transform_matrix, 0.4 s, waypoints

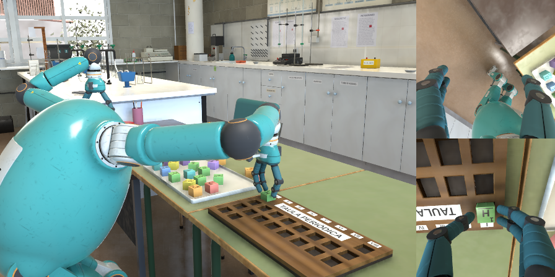R 496 -333 811, 1 0 -100, 6 100 0, 39, tips 0 -28 146, 12 28 146, -12 28 146. L 221 462 979, -1 1 -100, 69 -72 -1, 126, tips 0 75 145, 12 -74 147, -12 -74 147. Base. Camera -267 -1229 1251, 51 83 -23, 85 -53 -2
right matrix: -0.998 0.058 0.011 0.496 0.058 0.998 -0.002 -0.333 -0.011 -0.001 -1.000 0.811; gripper: 0.039; thumb: 0.000 -0.028 0.146; index: 0.012 0.028 0.146; middle: -0.012 0.028 0.146
left matrix: 0.721 0.693 -0.006 0.221 0.693 -0.721 0.009 0.462 0.002 -0.011 -1.000 0.979; gripper: 0.126; thumb: 0.000 0.075 0.145; index: 0.012 -0.074 0.147; middle: -0.012 -0.074 0.147
base: 0.000 0.000 0.000

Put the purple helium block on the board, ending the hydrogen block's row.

right matrix: -1.000 0.014 0.012 0.500 0.014 1.000 -0.002 -0.305 -0.012 -0.001 -1.000 0.842; gripper: 0.045; thumb: 0.000 -0.031 0.146; index: 0.012 0.031 0.147; middle: -0.012 0.031 0.147
left matrix: 0.721 0.693 -0.006 0.221 0.693 -0.721 0.009 0.462 0.002 -0.011 -1.000 0.978
